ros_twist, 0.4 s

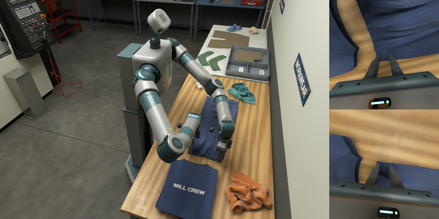R 370 -236 841, 0 0 -100, -1 100 0, 34. L 560 -245 837, 0 -1 -100, 16 99 0, 35. Base. Camera 542 -1170 1941, -27 72 -63, 94 34 -2

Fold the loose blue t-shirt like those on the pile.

right_twist: {linear: {x: 0.001, y: 0.013, z: -0.004}, angular: {x: 0.00, y: 0.01, z: 0.00}}
right_gripper: {position: 0.024}
left_twist: {linear: {x: 0.002, y: 0.012, z: -0.003}, angular: {x: 0.00, y: 0.00, z: 0.00}}
left_gripper: {position: 0.024}
cmd_vel: {linear: {x: 0.000, y: 0.000}, angular: {z: 0.000}}
